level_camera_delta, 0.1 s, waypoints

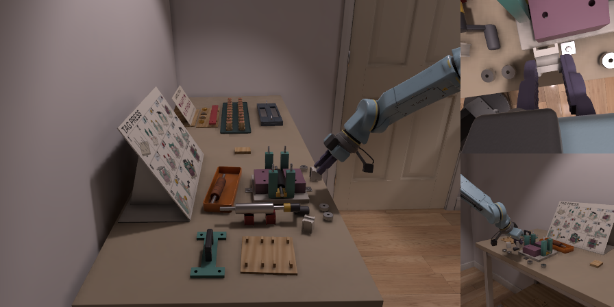R 242 437 857, -62 78 0, 2 1 100, 24. Base. Camera 529, -1 41 91, 100 3 0

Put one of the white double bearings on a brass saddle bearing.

R441441557500500500476 B500500500
